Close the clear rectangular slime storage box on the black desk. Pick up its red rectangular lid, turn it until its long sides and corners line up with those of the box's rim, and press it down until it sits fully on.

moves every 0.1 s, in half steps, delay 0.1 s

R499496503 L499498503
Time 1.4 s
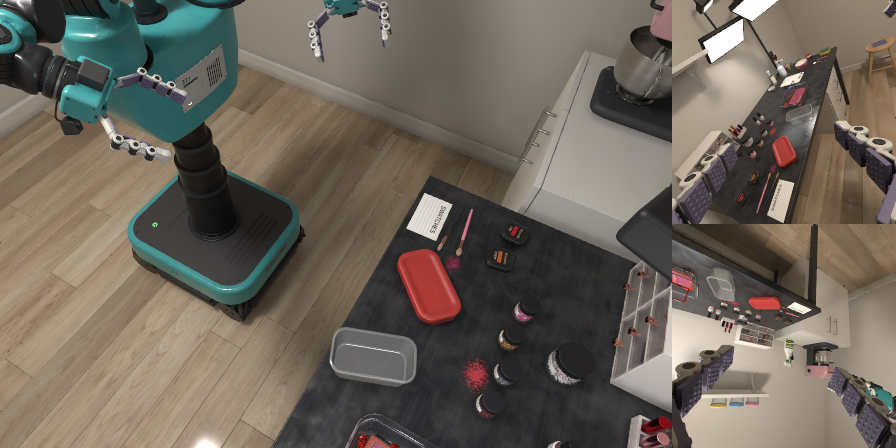C554 R444630391585552503502491600116e390522446 L517626443512534407405531499116e463527525

R499502503 L499500503
R499512503e501516497 L499512503e502516499
R498528501e500532500 L499528503e500532500
R498544501e501546496 L499544503e504548499
R499556503e500554481 L499556503e514556493
R499558503e500554483 L499556503e513558493
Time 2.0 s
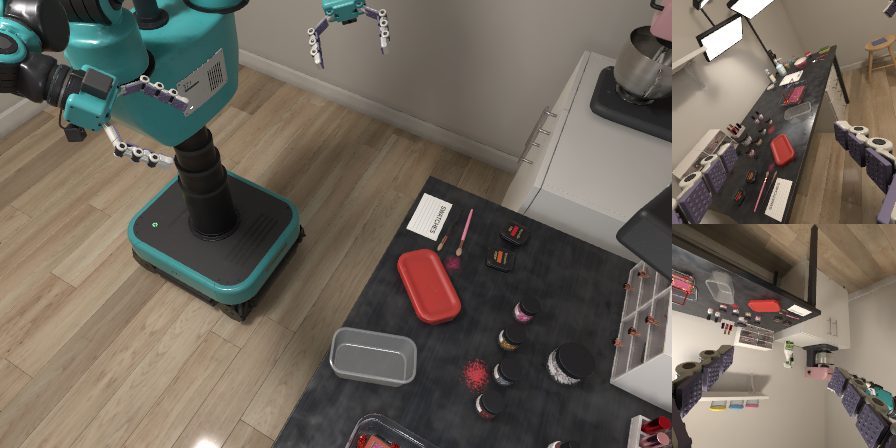C554 R444637391585552503502491600116e390529445 L517632443512534407405531499116e464534525

R499552503e499552492 L500552500e507554495
R499546503e500550500 L499546503e502550499
R499546503e500550500 L499546503e502550499
R499548503e501550497 L497548503e504552499
R498546501e501550497 L499548503e504552499
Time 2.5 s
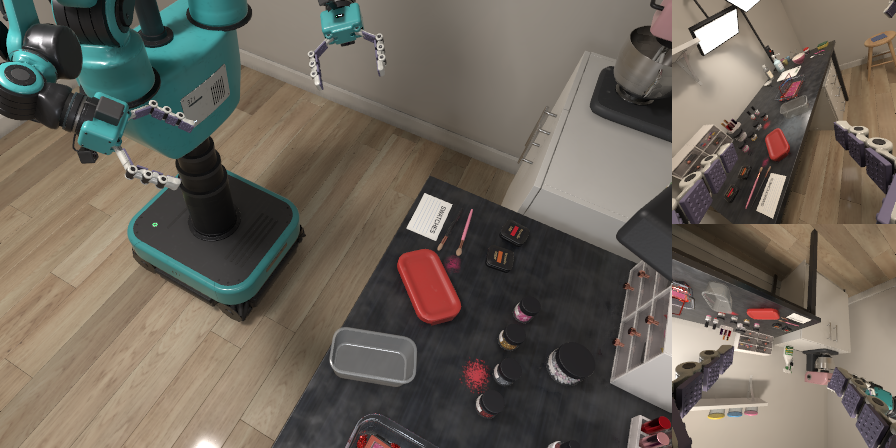C554 R444649392586552503502491600116e390540443 L517644443512534407405531499116e465546524

R499544503e501550504 L499546503e500550500
R499544503e500550506 L499544503e498550501
R499538503e501548515 L499536503e489546506
R499524503e502536516 L499524503e487534507
Re500518513
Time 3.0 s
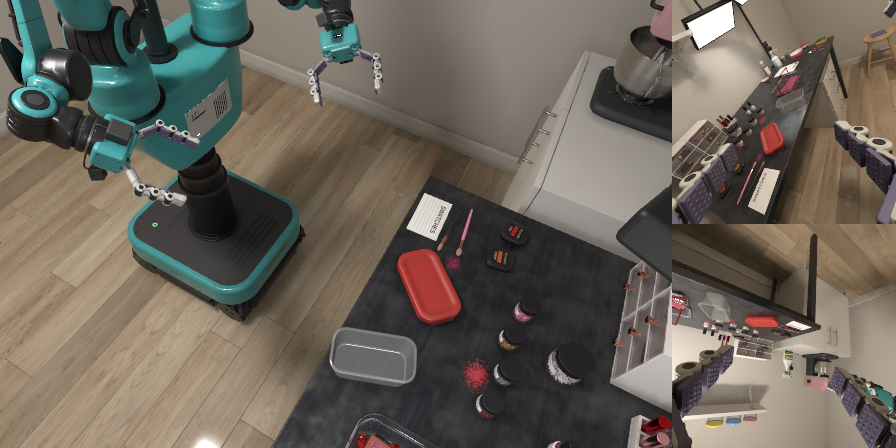C554 R444660391585552503502491600116e390551446 L517655443512534407405531499116e463556525

L499500503
hold
hold
hold
hold
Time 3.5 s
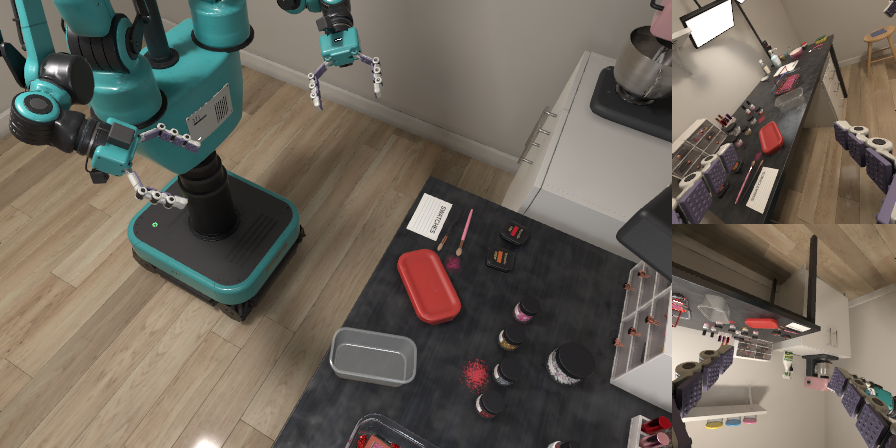C554 R444660391585552503502491600116e390552447 L517656443512534407405531499116e463557525

R523504500491492505500
R551510501481482513500
R587518499469470521500
R610522499463462526500
R623526499458456530500
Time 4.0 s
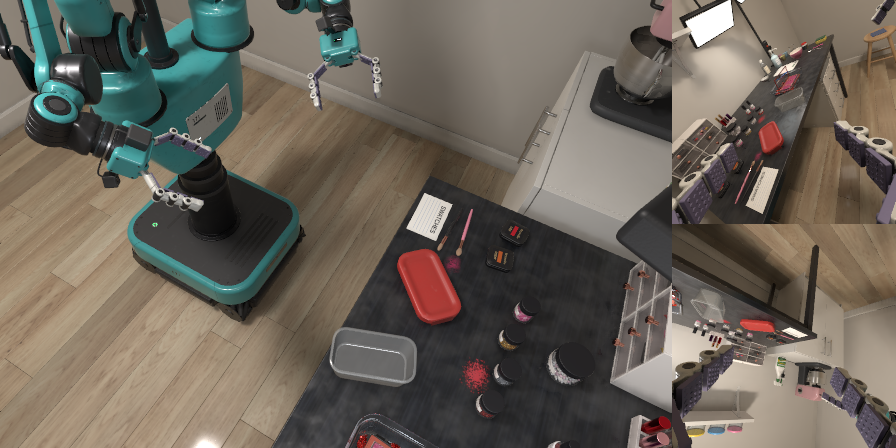C554 R455663391580560506490503599116e394552448 L517656443512534407405531499116e463557525

R626526498456454531500
R628526497454456531500
R628526495453456529500
R628528495455456529500
R627528493455454529500
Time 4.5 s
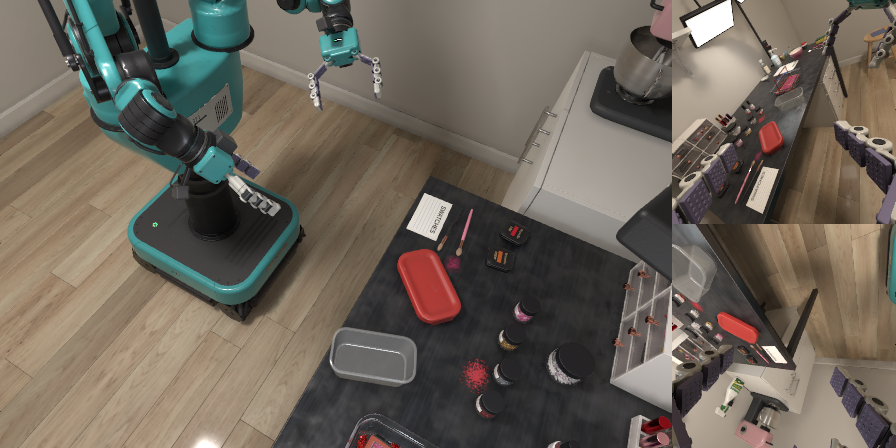C554 R486671390558581507449529581116e404553444 L517656443513534407405531498116e462557525

R627530493456456531500
R627530493456456531500
R627530493455456529500
R626532491455454529500
R626534490453454529500
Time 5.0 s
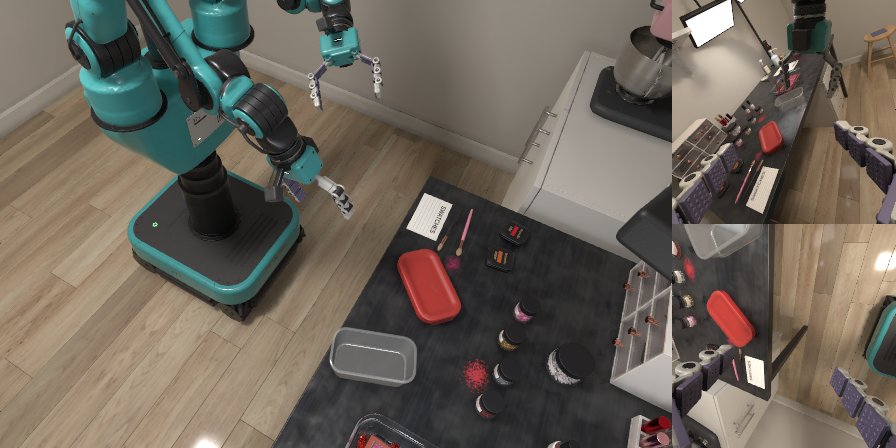C554 R512678388539592495421536550116e424560439 L517656443513534407405531498116e462556525

R625536488454454531500
R624538486454456531500
R624540484456456531500
R620544481455456529500
R615546478455456529500
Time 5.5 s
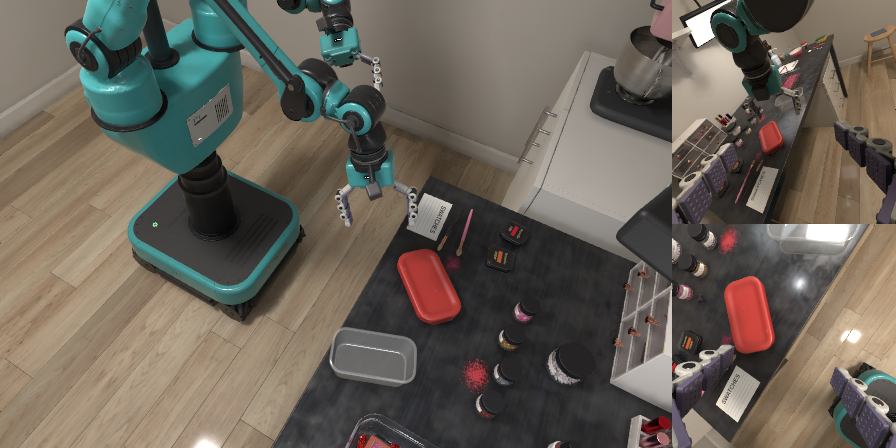C554 R543688384520593471402522503116e448576437 L517656443513534407405531498116e462556525

R602548477458460525500
R582548475464464523500
R555544476472472518500
R532536478479480514500
R514520486487488507500
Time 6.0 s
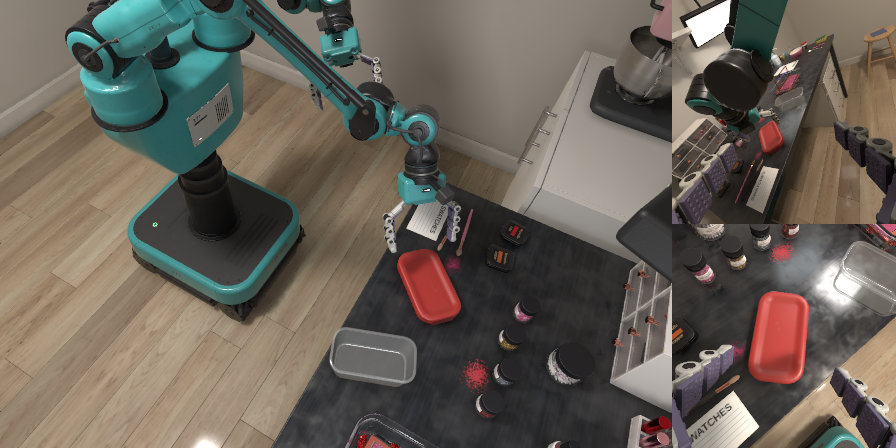C554 R561699379514586452403501474116e464596438 L517656443512534407405531499116e462556526

R504508494
hold
hold
hold
hold
R497496499
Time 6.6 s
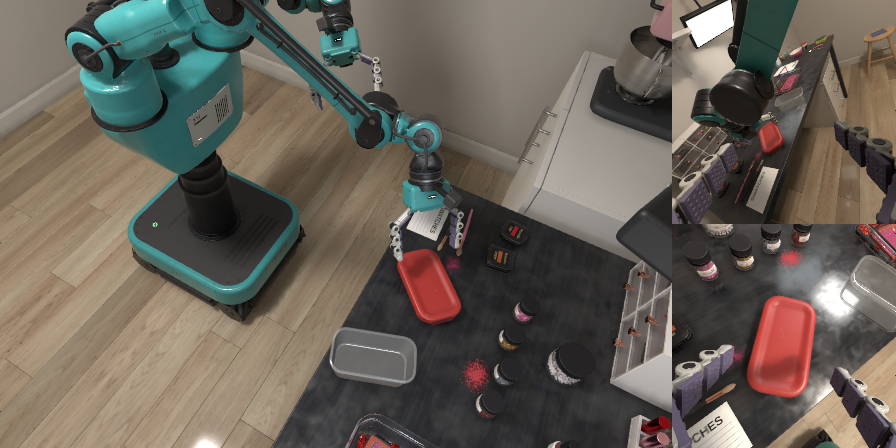C554 R562700378514585450404500472116e465597438 L517656443512534407405531499116e462556526

R496494499
hold
R497494499
hold
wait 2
R501514491
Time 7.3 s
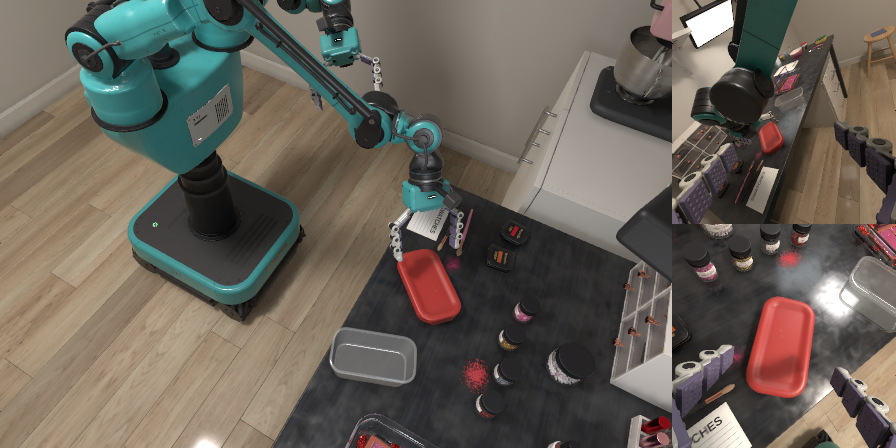C554 R562700378514585450404500472116e465597438 L517656443512534407405531499116e462556525

R505534479
R510554467
R512562462499502498500
R511558464
R506546470
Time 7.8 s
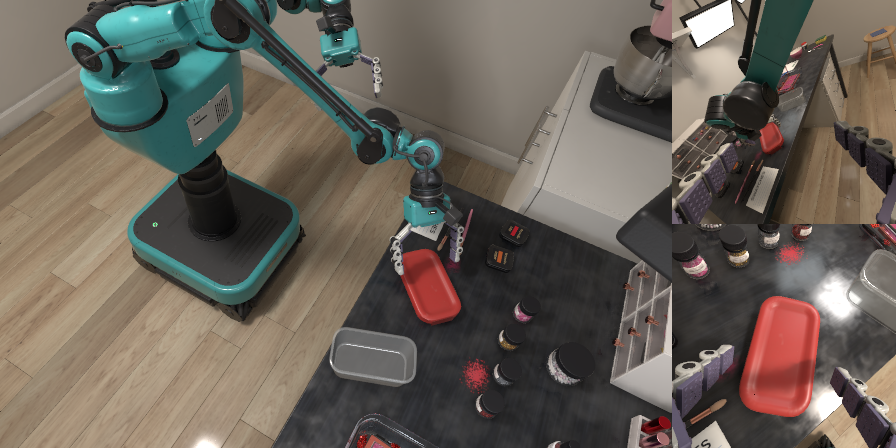C554 R564711371514585450404500473116e469608434 L517656443512534407405531499116e462556526

R503532480
R502522487
hold
R499502496
hold
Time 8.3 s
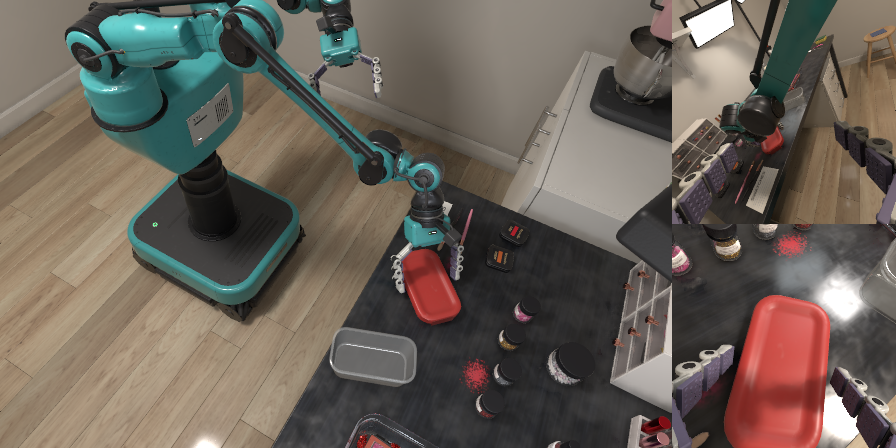C554 R565717368515585450404500473116e470613432 L517656443512534407405531499116e462556526

hold
hold
R498496501500500500460
R498496501500500500460
R498496501500500500460
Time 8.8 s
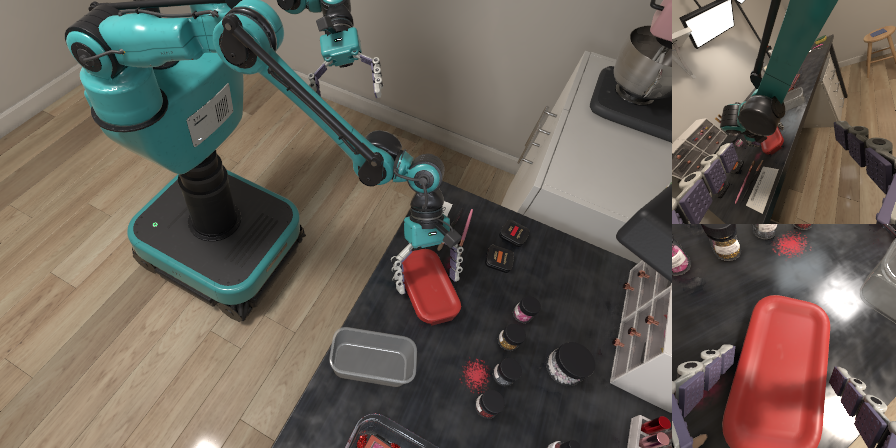C554 R565717368515585450404500473098e470613432 L517656443512534407405531499116e462556526

R498496501500500500460
R500492500500500500490
R500470500500500500490
R497444499500496500490
R488416489500484500500
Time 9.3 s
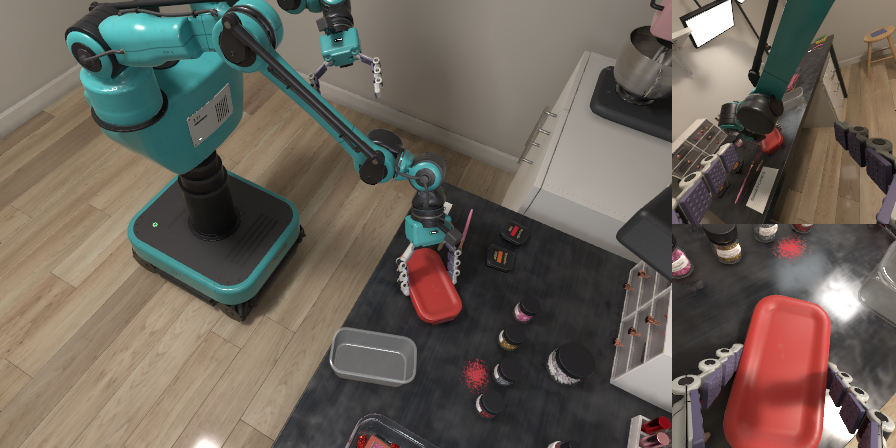C554 R565713368515585450404500472097e469610432 L517656443512534407405531499116e462556526

R479402476500470500500
R468414458499460498500
R460438448499454498500
R456462441499454498500
R455474439500454500500
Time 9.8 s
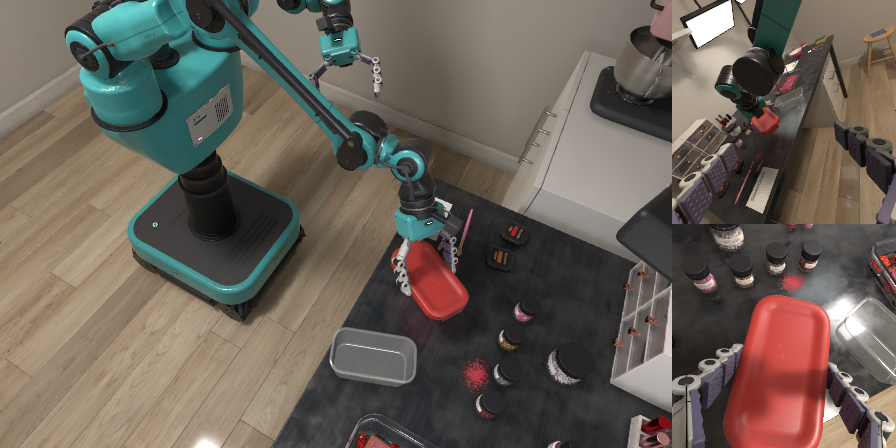C554 R558697359529585456416500445097e458593428 L517656443512534407405531499116e462557525

R456482441500454500500
R456486441500454500500
R457488443504454499500
R455490444506454500500
R455492444509454501500
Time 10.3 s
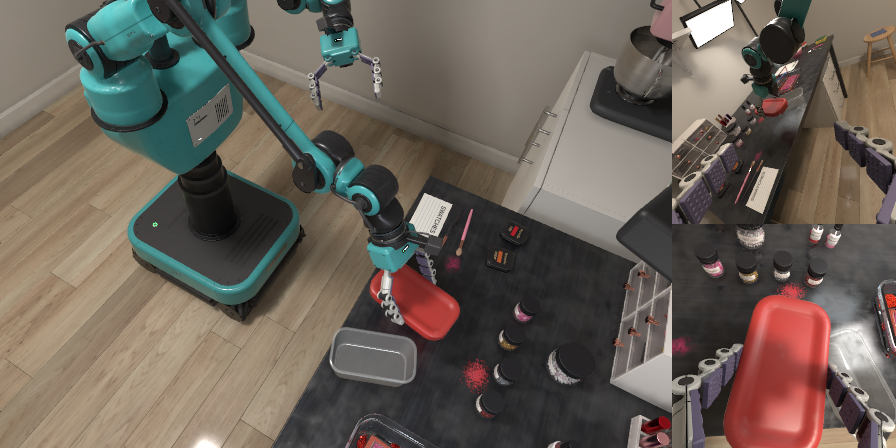C554 R549694346542586471441501419097e449589418 L517656443512534407405531499116e462557525

R454494442511454500500
R455496439511456502500
R452498436512456504500
R453500438512460504500
R454502442510466505500
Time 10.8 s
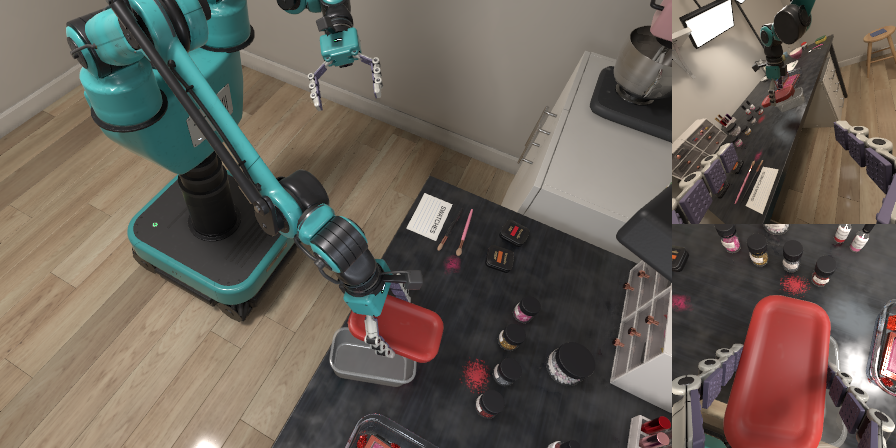C554 R539694332546589494472508404097e443596405 L517656443512534407405531499116e462556525

R462504452508474504500
R470506462505482502500
R482504479
hold
hold
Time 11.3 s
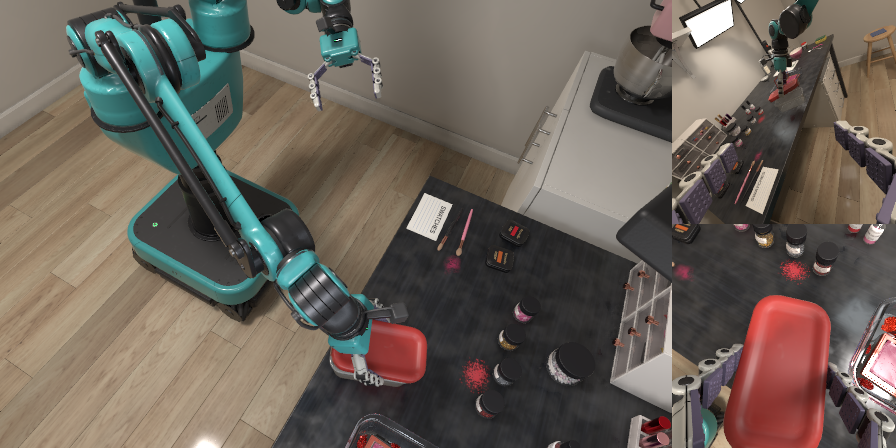C554 R533696324545589504484512402097e441604399 L517656443512534407405531499116e462556526

R499496503498500501500
hold
R499498503
R498508505
R498518505498500501500
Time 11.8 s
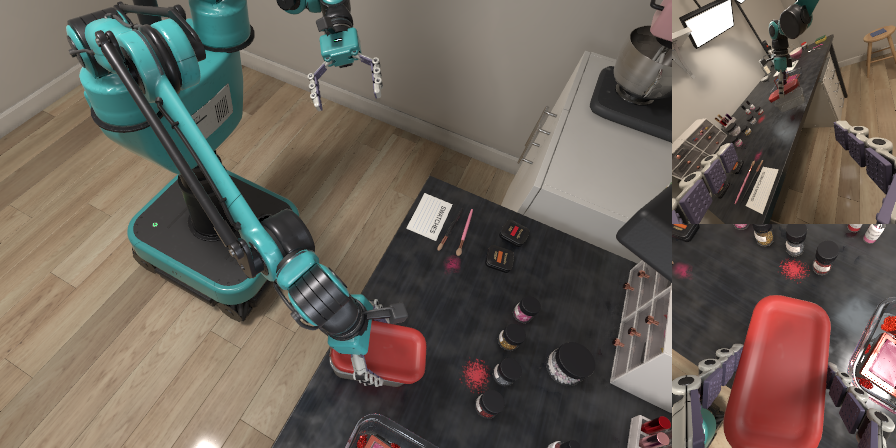C554 R533697324544590503484511402097e441603399 L517656443512534407405531499116e462556525

R497524503
R497522503
R494514502
R491508503499500498500
R489506504499500492500
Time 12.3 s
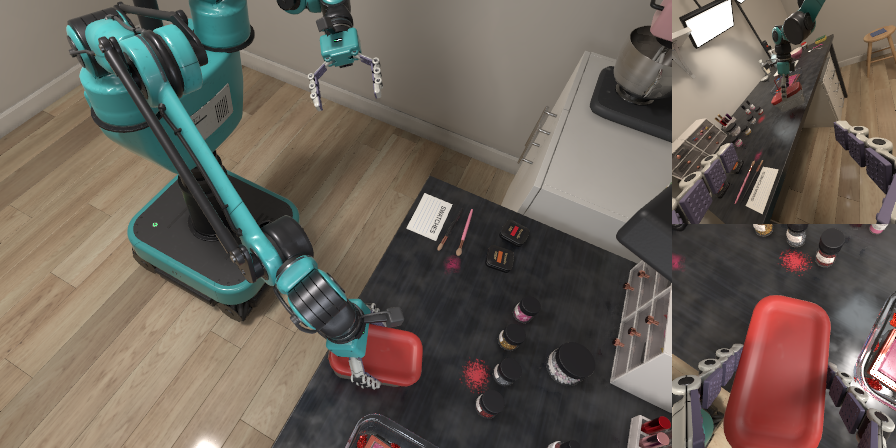C554 R532702324544590503485511402097e442605398 L517656443512534407405531499116e462556526

R489508506498502484500
R493506509497502484500
R496504512496500489500
R500502513490500495500
R501504510485500501500
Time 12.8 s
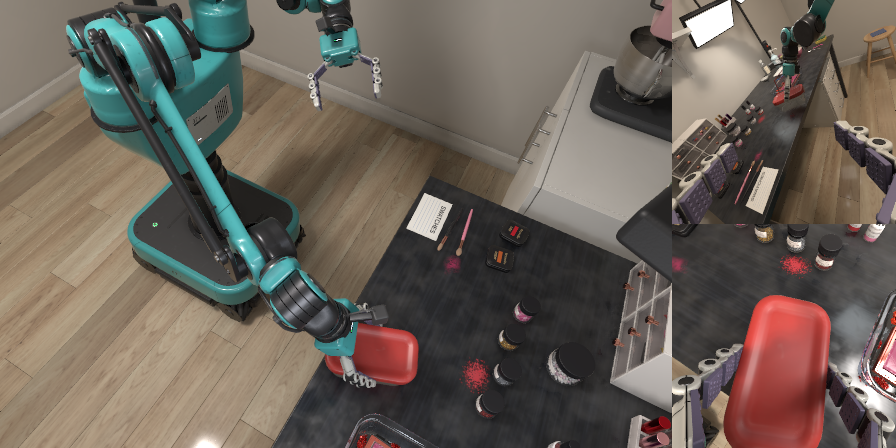C554 R530704325553585500485509402097e440602398 L517656443512534407405531499116e462556525

R501506508484500502500
R500508506486500503500
R499510504
R499510503
R499510503
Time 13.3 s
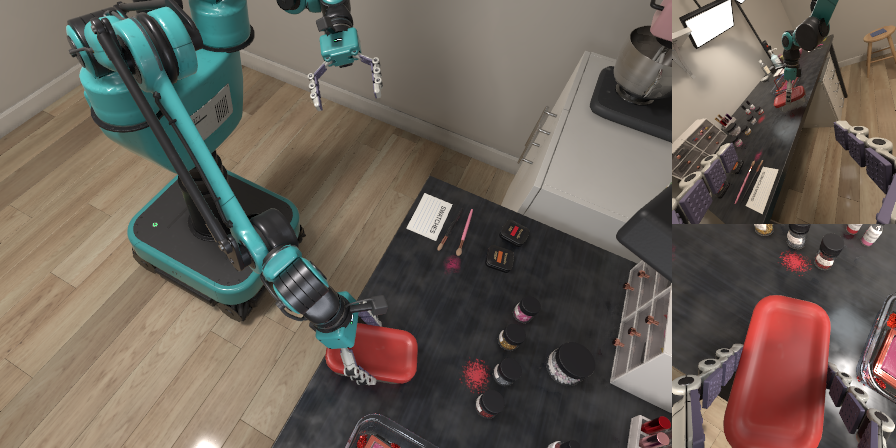C554 R531706326552585492485500401097e441600400 L517656443512534407405531499116e462556525

R499512503
R501512502
hold
R501504502
R501498502
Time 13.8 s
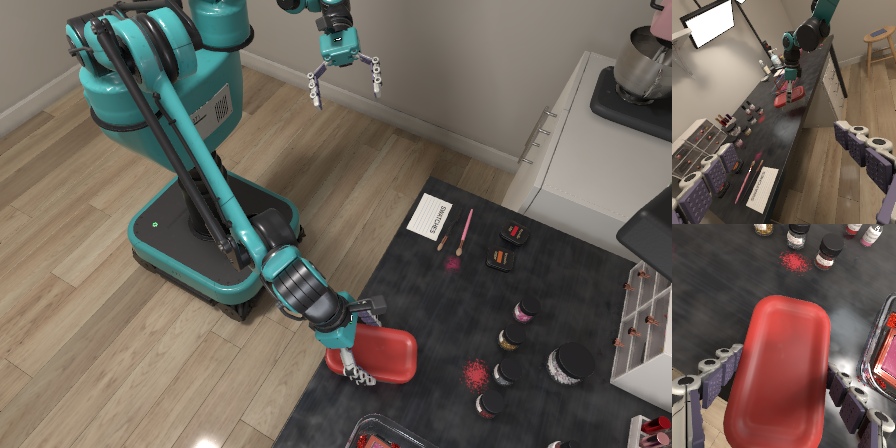C554 R531706326552585492485500401097e441600400 L517656443512534407405531499116e463557525

R501492502
R501488502
R499486503
hold
hold
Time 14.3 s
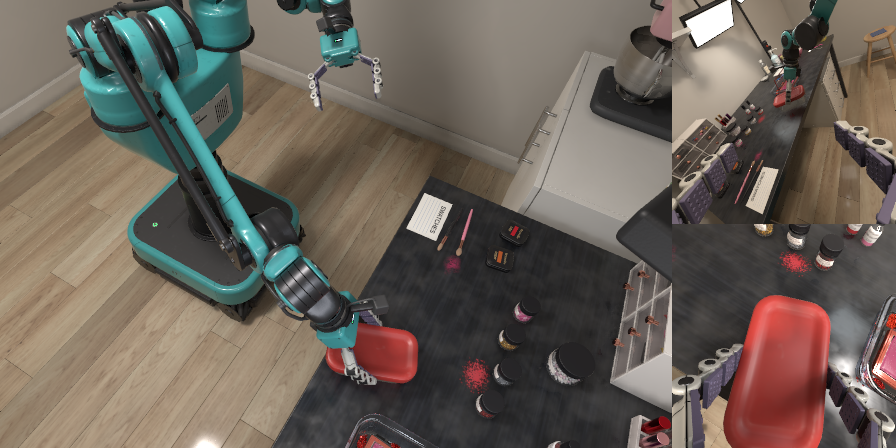C554 R531705326551585492485500401097e441599400 L517656443512534407405531499116e462556526

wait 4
R499494504
hold
hold
hold
R501502502497500499500
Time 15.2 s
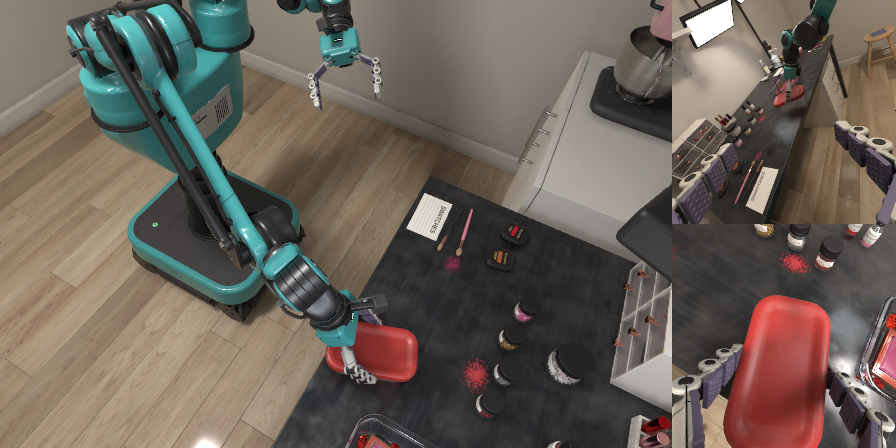C554 R531705327551585492485500401097e441599401 L517656443512534407405531499116e462556525

R499508503
hold
R499500503499500498500
hold
hold
hold
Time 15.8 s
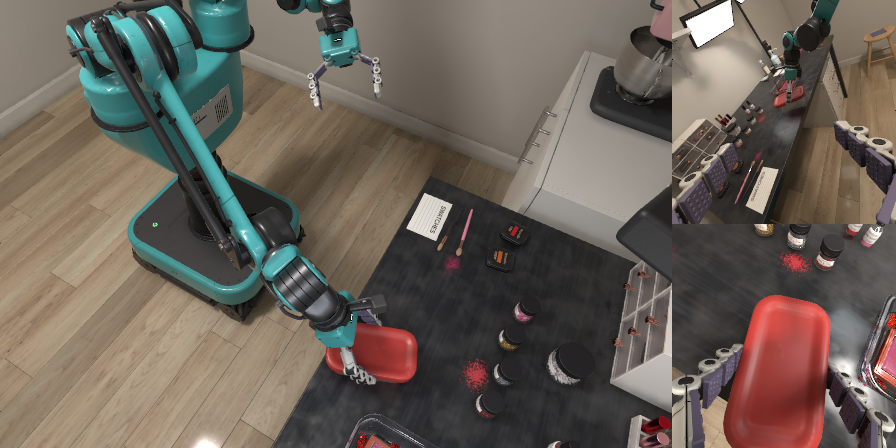C554 R531706327552585492485500401097e441600400 L517656443512534407405531499116e462556525

R501498502500500500519
hold
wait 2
R499496503
hold
R492486503
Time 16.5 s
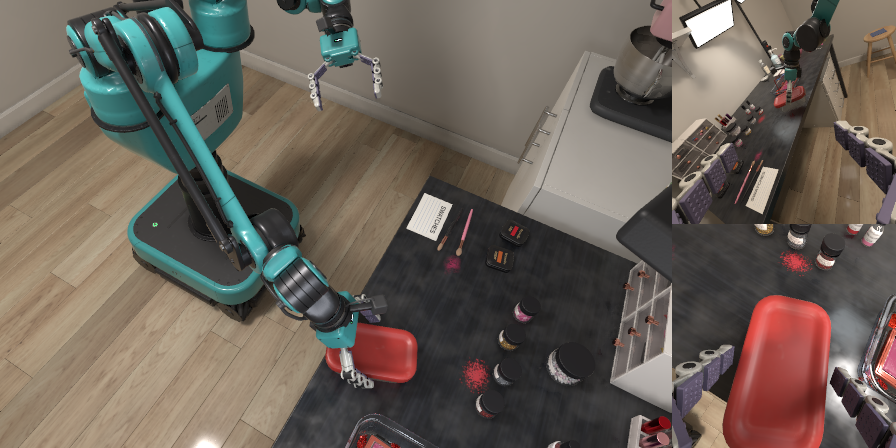C554 R531707327552585492485500401116e441600400 L517656443512534407405531499116e462556525

R482466504
R468442507
R457418509
R450404509
R450398509
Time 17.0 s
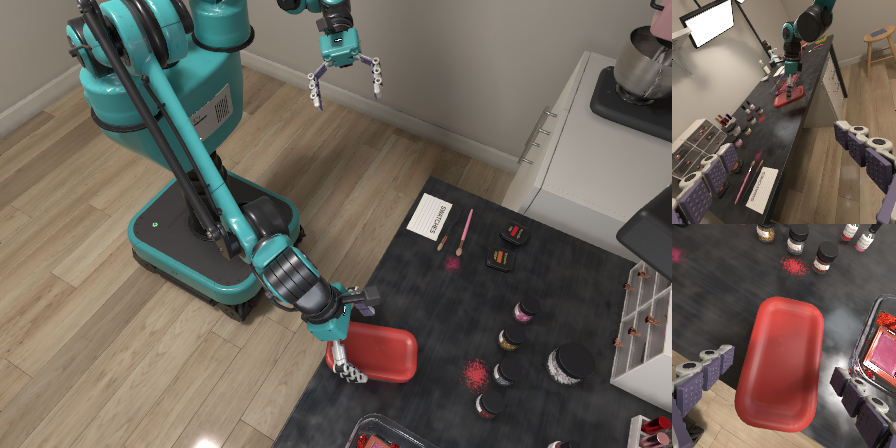C554 R525696328552585491485500401116e435589404 L517656443512534407405531499116e462556525

R457406509
R465418508
R475442507
R487466505
hold
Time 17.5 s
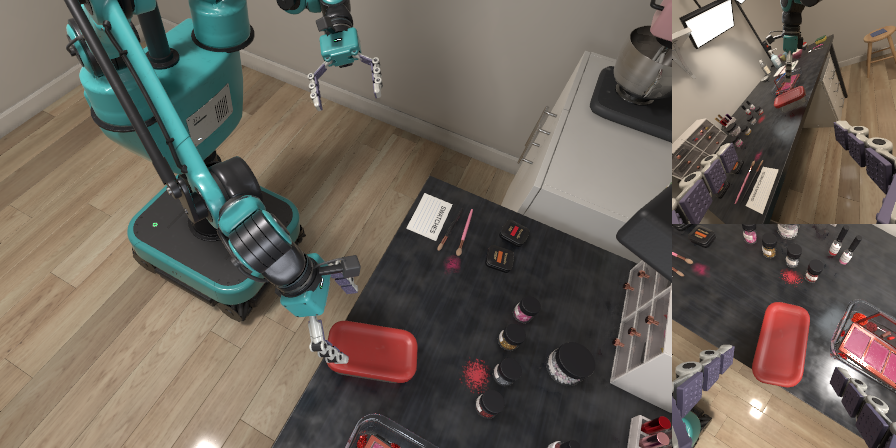C554 R517679329552585491485500401116e428578410 L517656443512534407405531499116e462557525

hold
hold
hold
hold
hold
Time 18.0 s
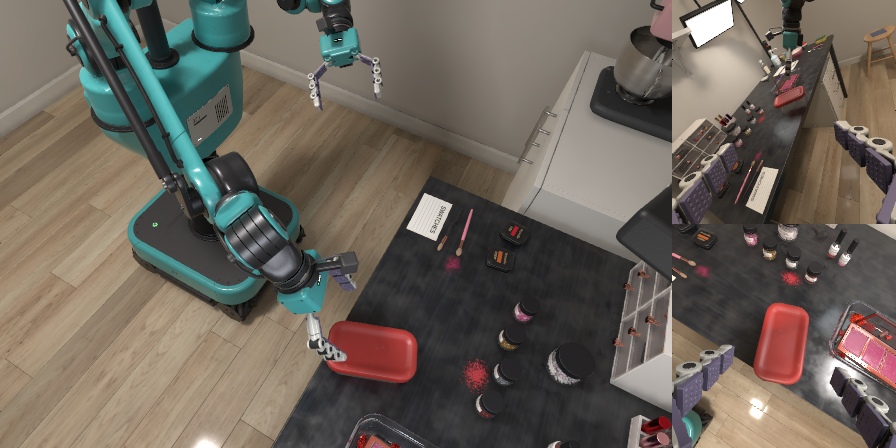C554 R516678329552585492485500401116e428578410 L517656443512534407405531499116e462557525

hold
hold
hold
hold
hold
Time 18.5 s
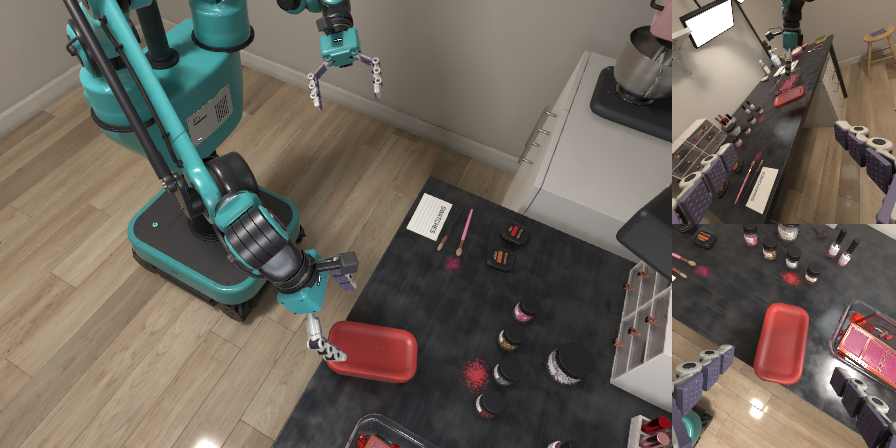C554 R516678329552585492485500401116e428578410 L517656443512534407405531499116e462557525

done
